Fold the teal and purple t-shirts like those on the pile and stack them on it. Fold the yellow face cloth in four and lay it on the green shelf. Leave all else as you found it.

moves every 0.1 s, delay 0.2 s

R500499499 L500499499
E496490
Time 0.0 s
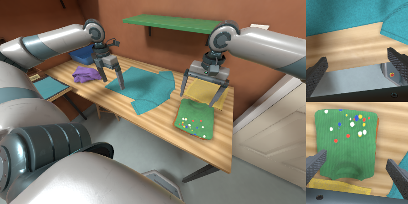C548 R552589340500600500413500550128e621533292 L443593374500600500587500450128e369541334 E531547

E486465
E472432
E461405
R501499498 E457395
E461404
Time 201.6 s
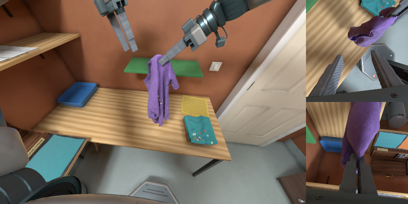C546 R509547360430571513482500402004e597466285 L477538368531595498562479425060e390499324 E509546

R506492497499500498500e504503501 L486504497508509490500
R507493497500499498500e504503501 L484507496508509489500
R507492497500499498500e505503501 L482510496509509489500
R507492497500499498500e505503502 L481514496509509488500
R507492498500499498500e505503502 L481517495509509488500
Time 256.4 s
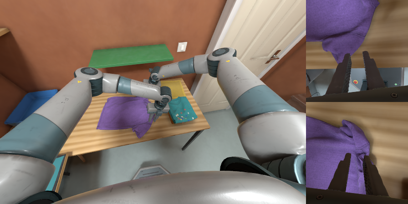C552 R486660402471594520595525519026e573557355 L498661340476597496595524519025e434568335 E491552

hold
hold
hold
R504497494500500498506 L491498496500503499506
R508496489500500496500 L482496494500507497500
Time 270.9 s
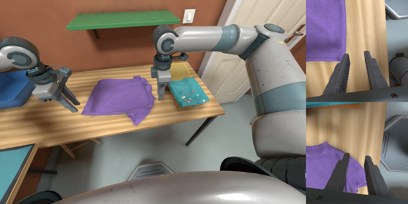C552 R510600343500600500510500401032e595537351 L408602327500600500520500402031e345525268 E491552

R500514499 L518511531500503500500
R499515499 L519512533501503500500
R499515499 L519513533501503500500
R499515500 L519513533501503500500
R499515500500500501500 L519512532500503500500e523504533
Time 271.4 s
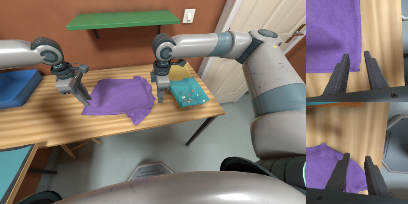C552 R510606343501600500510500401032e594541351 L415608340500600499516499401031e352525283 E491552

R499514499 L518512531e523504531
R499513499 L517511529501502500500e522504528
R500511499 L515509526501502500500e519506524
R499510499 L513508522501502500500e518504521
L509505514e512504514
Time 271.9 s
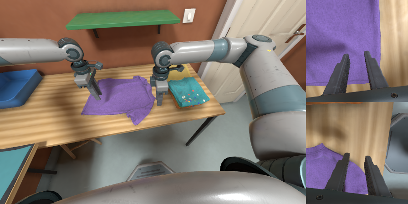C552 R509612343500600500510500401032e594545351 L422613354500600499512499401031e361526296 E491552

L505502506501501500500
hold
R500499499
L500499499
hold
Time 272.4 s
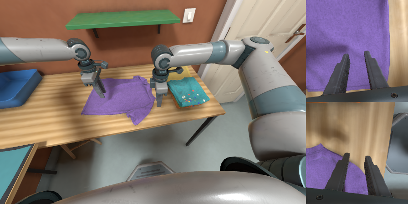C552 R509614343500600500510500401032e593547351 L425615359500600500510500401031e366527302 E491552

hold
B498504500
B494514501
B488528502
R497498497 B482541502
B479549503
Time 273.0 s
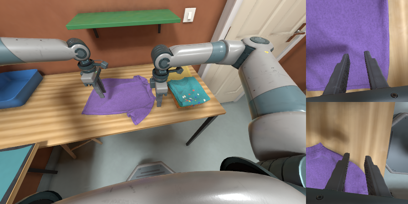C552 R508615343499600499510499401032e592547350 L425615359499600500510500401031e364527301 E491552

B478551503
B479547503
B483539502
B489526502
B495512501
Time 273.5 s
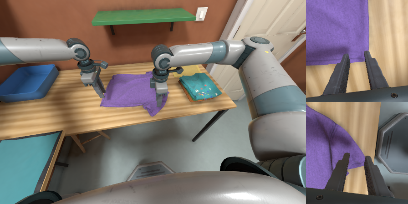C552 R509614344500600500511500401032e594547352 L426615359500600500510500401031e367527302 E491552

hold
hold
hold
hold
hold
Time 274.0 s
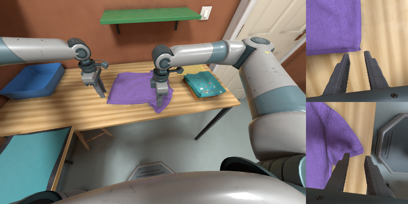C552 R509615344500600500510500401032e594547351 L426615359499600500510500401031e366527302 E491552

hold
hold
hold
E505498
E520493
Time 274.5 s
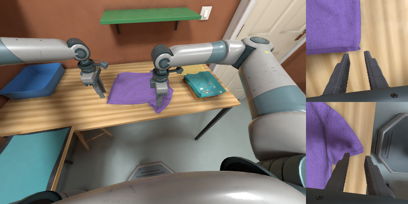C552 R509614343500600500510500401032e593547351 L425615359500600500510500401031e366527301 E491552

E535488
E536488
hold
hold
hold
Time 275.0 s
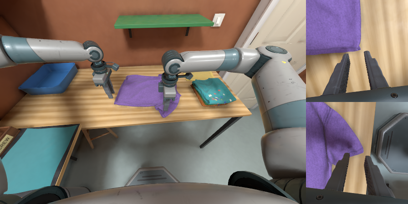C550 R520615342500600500500500400032e605547340 L439615366500600500499500400031e374528315 E498549

hold
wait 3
R501507500 L503506501
R502515500 L506514502
R502523501500501500500 L508522504
R503527501 L508526504500501500500
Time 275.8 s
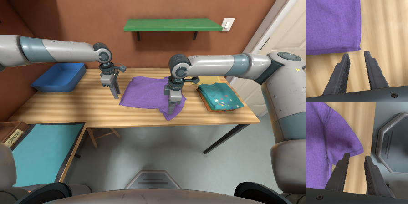C549 R524616341500600500496500400032e610548336 L444616368500600500495500400031e377528320 E500549

R502529501 L506528503
R501529500 L505529500
R500527499 L503526500e505514506
R500523499 L502523499e503511504
R500515499 L500515499
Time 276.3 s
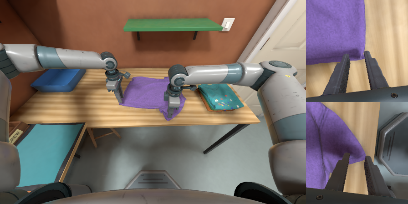C549 R525627341500600499495499400032e610556335 L447627370500600499494499400031e380535324 E500549

L500507499
hold
hold
hold
R501499499
hold
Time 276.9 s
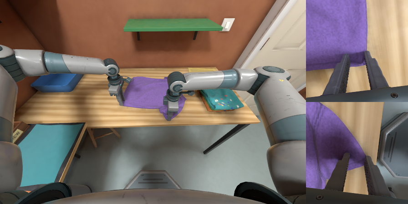C549 R525634341500600500495500400032e610560335 L447634370500600500494500400031e381538325 E500549

hold
L500498499
R500499499
hold
L500499499
hold
R500500499 L500500499
R500501499 L500501499
R500502499 L500502499
R500502499 L500503499
R501502499 L501503499
R501502499 L501503499
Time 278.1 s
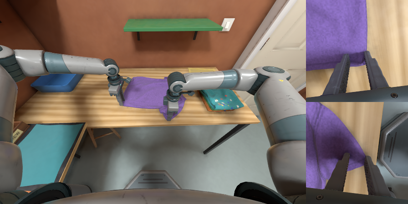C549 R525634341500600500495500400032e610560335 L447634370500600500494500400031e381538325 E500549

R501502499 L501503499
R500502499 L500503499
R500502499 L500503499
R500503499
hold
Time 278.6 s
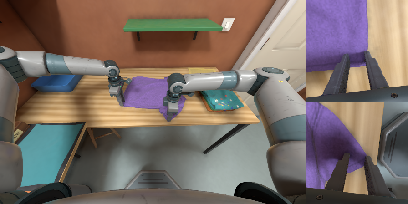C549 R525636341500600500495500400032e610561335 L447636370500600500495500400031e381539326 E500549

L500502499
R500502499500500500495 L500502499500500500496
hold
hold
hold
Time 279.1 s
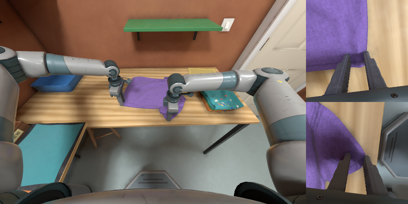C549 R525636342499600500495500400027e610561335 L447636371500600501495501400028e381539326 E500549

R500502499500500500496 L500502498500500500496
hold
R500501499
hold
R500502499500500500496 L500502498499500500496
hold
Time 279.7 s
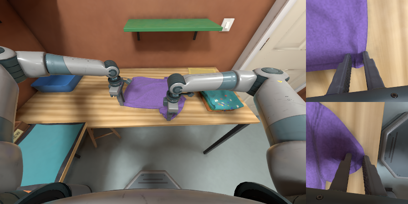C549 R525636342499600500495500400023e610561335 L447636371500600501495501400024e381539326 E500549

R501501499
hold
R501502499500500499496 L500502499499500500495
hold
hold
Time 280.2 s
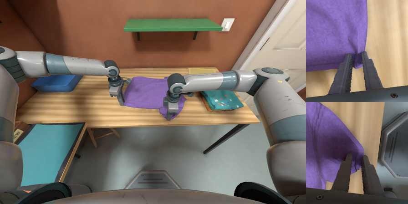C549 R525636342499600500495500400016e610561335 L447636370500600501495501400015e381539326 E500549

R500501499
R500501499499500500495 L500502498500500500496
R500502499
hold
hold
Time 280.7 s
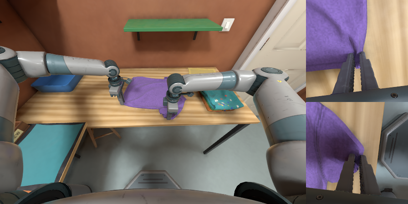C549 R525636342500600500495500400011e609561335 L447636371500600500495500400012e381539326 E500549

R501501499500501500494 L500503498500501500494
R501502499500501500494 L500503498500501500494
hold
R500502499500500500500 L500502499
hold
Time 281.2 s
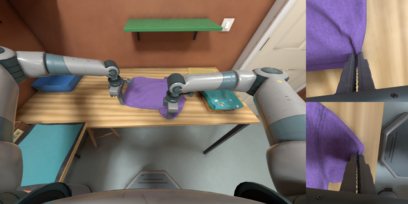C549 R525636342500600500494500400003e610561335 L447636371500600501494501400005e381539326 E500549

L500502499499500500490
hold
hold
R501501499
hold
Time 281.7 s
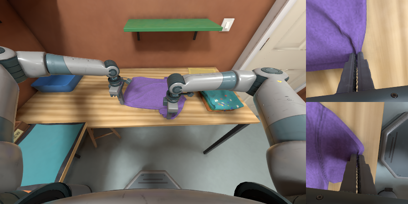C549 R525636342500600500494500400003e610561335 L447636371500600500494500400004e381539326 E500549

R500502499
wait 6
L500503498
hold
L500502498
hold
hold
hold
R501501499
hold
R500502499
hold
hold
hold
L500503499
hold
hold
L500502498
hold
hold
hold
hold
hold
L500503499
R501501499
hold
R500502499 L500502498
hold
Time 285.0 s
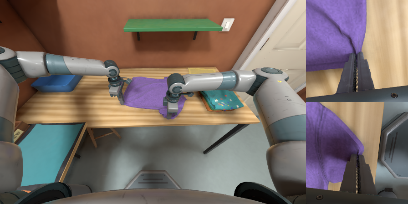C549 R525636342500600500494500400003e610561335 L447636371500600500494500400004e381539326 E500549

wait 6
L500503499
hold
hold
L500502498
hold
hold
hold
R501497497500499500500 L499498496499499500500
R502493494500498500500 L499495492499498500500
R502491491 L499493489
R502492489500498500500 L500493487500498500500
R501495488 L499495485500498500500
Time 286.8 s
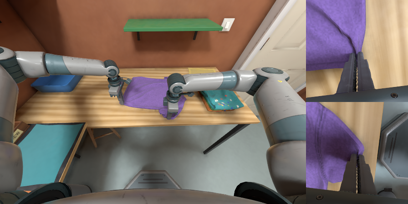C549 R525635341500600500495500400003e610561335 L447635369500600500495500400004e380539325 E500549

R502497488 L499498483
R502499487500499500500 L499499482
R502499486500499500500 L499499481499499500500
R502499485500498500500 L499498480499498500500
R502499484 L499499478
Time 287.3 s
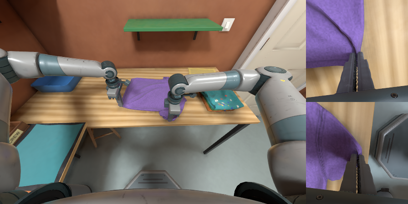C549 R526633336500600500497500400003e611560334 L447634363500600500497500400004e377538323 E500549

R501499484 L499499478500498500500
R501500484500499500500 L499499477e494498495
R501500484499498500500 L498499477e495496495
R502500483 L498499477500499500500e495498495
R502499484 L499500478
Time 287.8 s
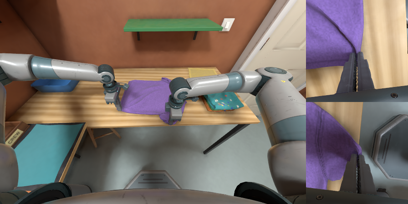C549 R527633330500600500499500400003e611561334 L447634354500600500500500400004e374538320 E500549

R501499485500499500500 L499499479499499500500
R501499486 L499499480499499500500
R500500487500499500500 L499499482
L499499488
R500499495
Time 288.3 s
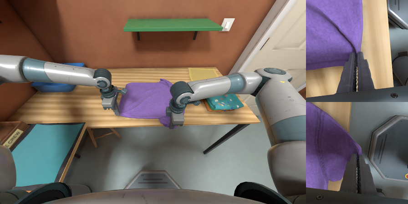C549 R527633323500600500501500400003e611561334 L446633345500600500501500400004e371537317 E500549

L500499497
hold
hold
hold
R500493500499500500500 L501497500499499500500
R500486502498500500500 L501494500497499500500
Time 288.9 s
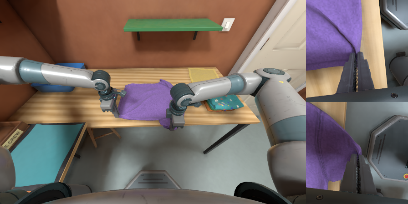C549 R527633321500600500502500400003e611561334 L446633342500600499501499400004e370537316 E500549

R500479504497500500500 L500492501495500500500
R501477506496500500500 L500491502494500500500
R501477507495500500500 L500490503494500501500
R501477509495500500500 L501490503494500501500
R500477512495500500500 L500490504493500501500
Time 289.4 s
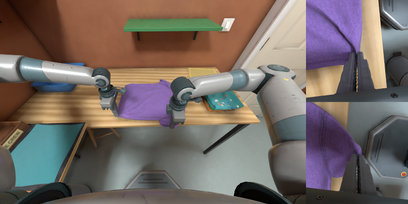C549 R527626323500600496501496400003e612556334 L446631343500600493502493400004e371536317 E500549

R500478515495500500500 L500491505493500500500
R500478519495500500500 L500491506493500500500
R500479522495500500500 L501491507493500500500
R500482524495500500500 L501492509493500500500
R500484526495500500500 L500493510492500500500e512497509
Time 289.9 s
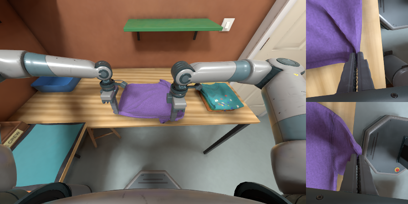C549 R527616330500599488501488401003e612551335 L446627345500599483502483401004e374535319 E500549

R500486528495500500500 L500494510492500500500e513499510
R500488530495500500500 L500494511493500500500
R501491531496500500500 L500495511493500500500
R501493532496500500500e487496506 L500496511493500500500
R501496532496500499500 L501497511492500500500
